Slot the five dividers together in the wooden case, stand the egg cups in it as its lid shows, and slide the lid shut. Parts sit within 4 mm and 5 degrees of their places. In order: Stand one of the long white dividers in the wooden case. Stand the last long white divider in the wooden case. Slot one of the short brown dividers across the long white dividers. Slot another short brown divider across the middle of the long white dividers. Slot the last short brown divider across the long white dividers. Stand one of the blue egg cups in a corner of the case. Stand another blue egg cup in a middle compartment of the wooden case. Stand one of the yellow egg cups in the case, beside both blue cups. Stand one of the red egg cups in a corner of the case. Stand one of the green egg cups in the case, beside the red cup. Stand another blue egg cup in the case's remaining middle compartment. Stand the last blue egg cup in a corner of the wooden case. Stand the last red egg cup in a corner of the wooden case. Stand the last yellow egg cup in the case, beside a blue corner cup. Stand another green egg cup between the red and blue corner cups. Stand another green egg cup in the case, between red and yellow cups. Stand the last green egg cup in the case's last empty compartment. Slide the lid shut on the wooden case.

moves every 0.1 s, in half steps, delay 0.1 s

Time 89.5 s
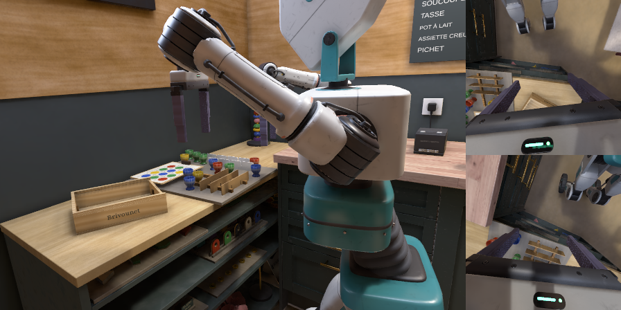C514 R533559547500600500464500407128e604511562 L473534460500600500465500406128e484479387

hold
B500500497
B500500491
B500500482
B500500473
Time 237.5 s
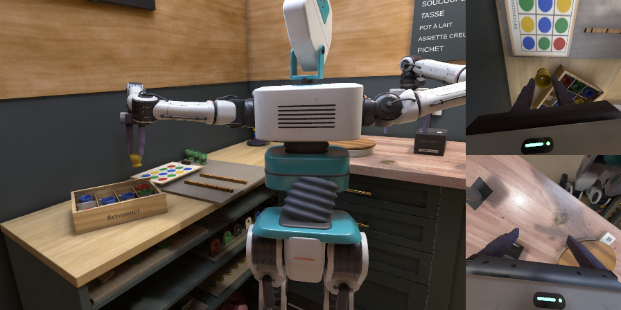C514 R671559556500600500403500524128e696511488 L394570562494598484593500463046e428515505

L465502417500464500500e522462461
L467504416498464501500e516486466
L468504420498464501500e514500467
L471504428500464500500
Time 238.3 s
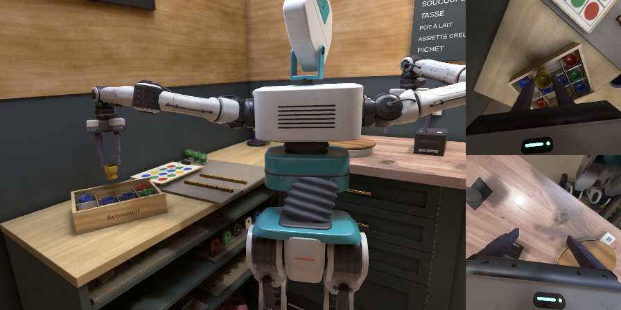C514 R671559556500600500403500524128e696511488 L380572529503599483599500517046e435507491

L484516462500494500500
L488522473
L493516485
hold
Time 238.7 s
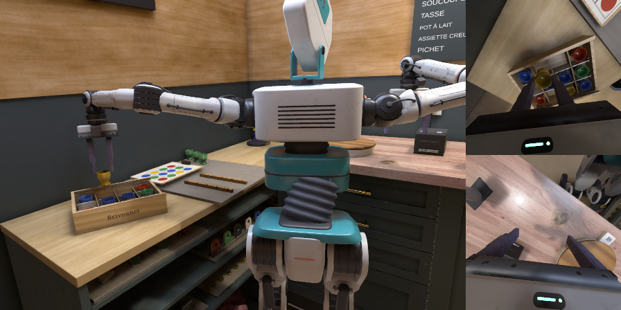C514 R671559556500600500403500524128e696511488 L377575521504599483597500524046e435509489

L500500500
hold
hold
hold
L500518500
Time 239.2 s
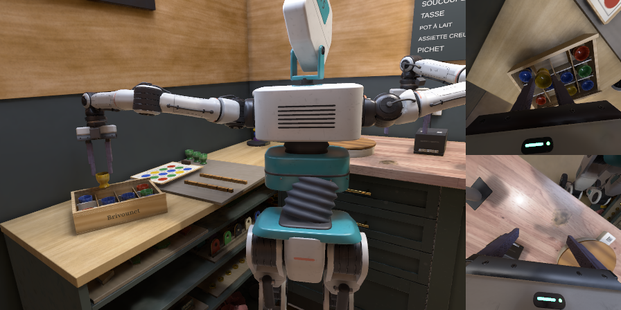C514 R671559556500600500403500524128e696511488 L376576520504598483597500524046e435509489

L500536500
L500552503
L500558503e494528499
L500556500e494528499
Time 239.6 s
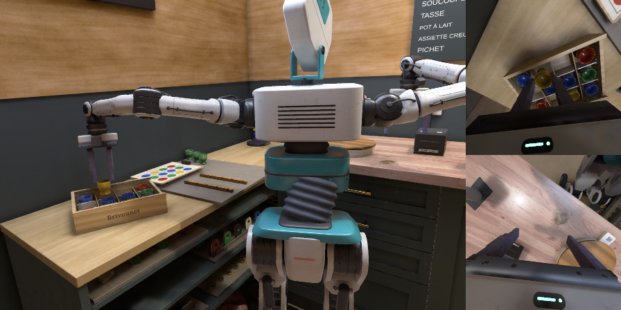C514 R671559556500600500403500524128e696511488 L376585521504598483597500524046e435512489

L500548500e496526498
L500534500e497514500
L501522502500500500510e498506501
L500510500500500500506
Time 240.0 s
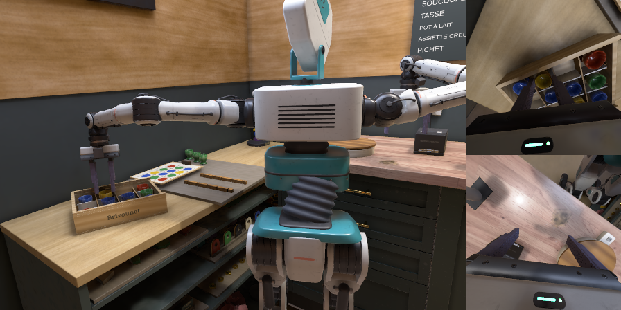C514 R671559556500600500403500524128e696511488 L376595521504598483597500524046e434517489

L500502500
hold
hold
hold
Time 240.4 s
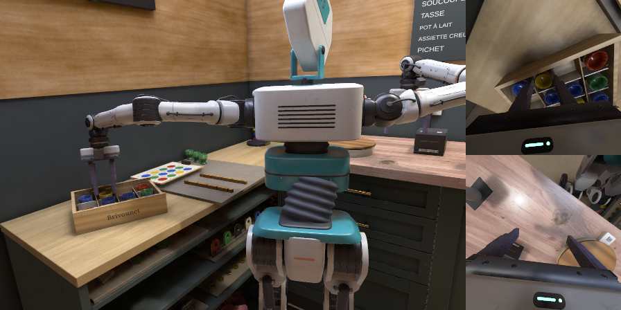C514 R671559556500600500403500524128e696511488 L376596521504598483597500524052e434517489

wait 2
L500480500
L502458506500500500507
L514446530
L529446557503502500500
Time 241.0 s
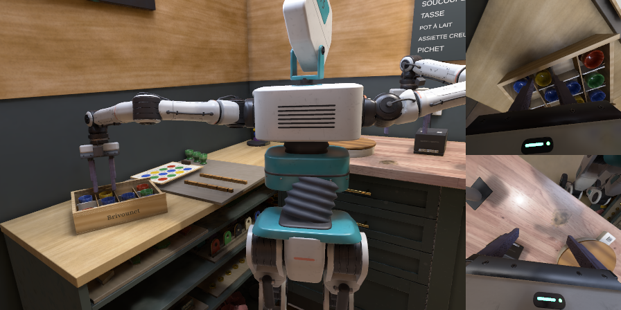C514 R671559556500600500403500524128e696511488 L377591521504598483597500524052e434515489

L540462579506506501500e498488510
L545480592508508501500e493502514
L548490598508508501500e488502523
L548494598508508501500e486504527
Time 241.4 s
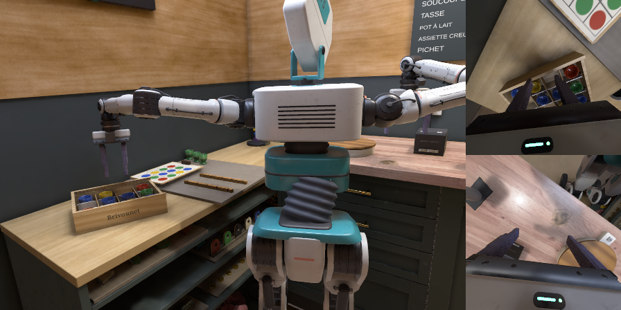C514 R672559556500600500403500524128e696511488 L385582537503599487598500520059e434512491

L548496598508508501500e484506534
L548496598507506499500e485504538
L548496598507506499500e483508545
L548498598508506501500e484508547
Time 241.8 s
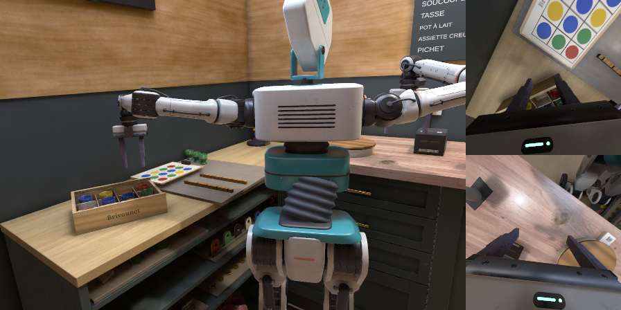C514 R671559556500600500403500524128e696511488 L396581559501600492599500514059e430513498

L548498595508508501500e484514552
L549498597508508501500
L548498598508506501500
L548500598507506499500
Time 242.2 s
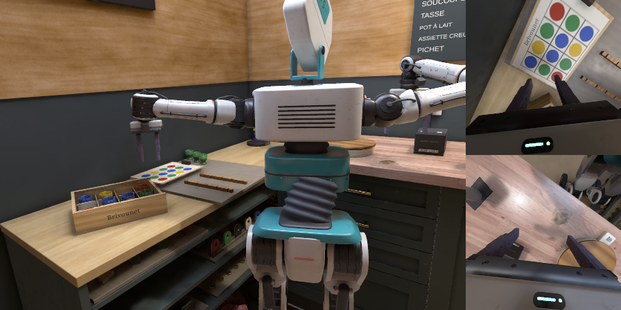C514 R671559556500600500403500524128e696511488 L407581581500600498600500509059e427515510

L548502598507508499500
L548502598508508501500
L546502597508506501500
L549502597508506501500
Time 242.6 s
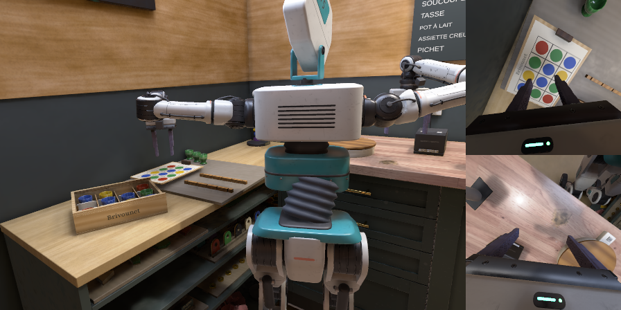C514 R671559556500600500403500524128e696511488 L418581603500600503600500503059e425519527

L548502598508506501500
L548504598508508501500
L549506597507508499500
L549506597507506499500
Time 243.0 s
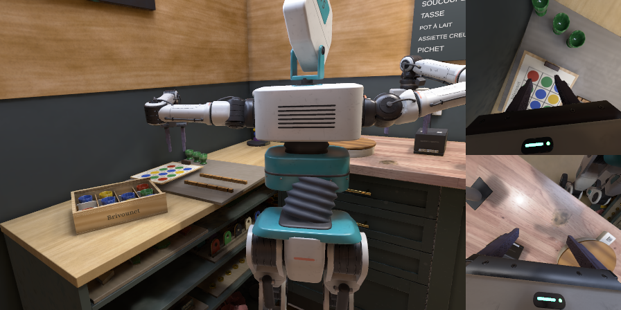C514 R671559556500600500403500524128e696511488 L429581625500600508600500498059e428525545

L548506598510508500500e531518575
L545506595511508501500
L541508583510506502500
L535514570507506502500
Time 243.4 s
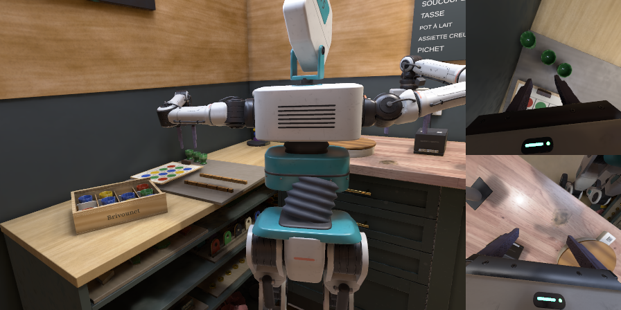C514 R671559556500600500403500524128e696511488 L439583646502599514600499492059e436530563

L524522551
L514526530
L506518513
L501508504
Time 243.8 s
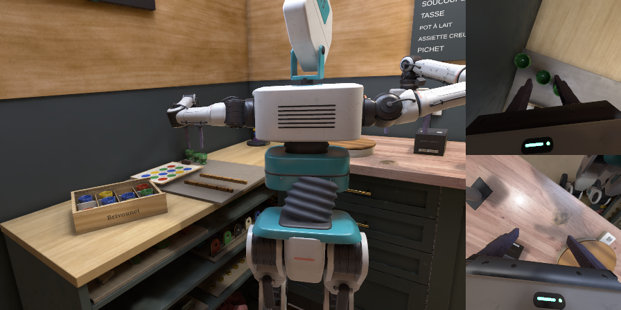C514 R671559556500600500403500524128e696511488 L446587658502599517599500490059e443532573

hold
hold
hold
L497512500
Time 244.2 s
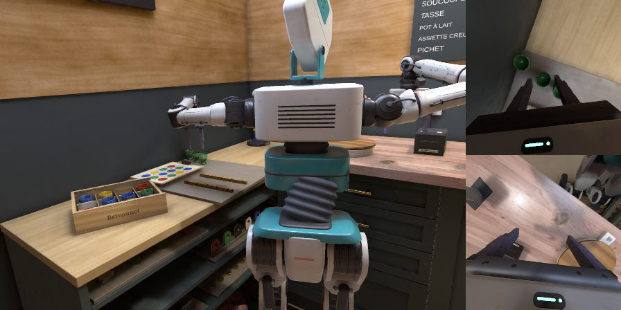C514 R671559556500600500403500524128e696511488 L446588659501599517599500490059e443533573

L496524501
L497526500
L500522500
L500512500
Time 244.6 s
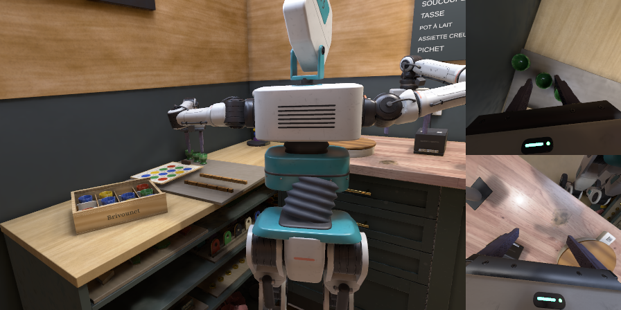C514 R671559556500600500403500524128e696511488 L445593659501599517599500490059e443534573

hold
hold
L500500500502500499460
L500500500502500499460
L500500500500500500460
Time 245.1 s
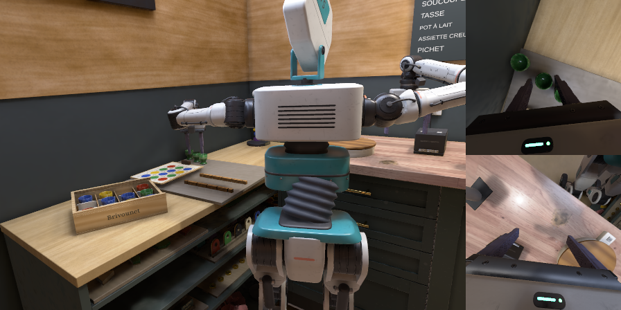C514 R671559556500600500403500524128e696511488 L445594659502598518599500490059e443534572

hold
L500500500500500500460
L500500500500500500490
L500500500500500500490
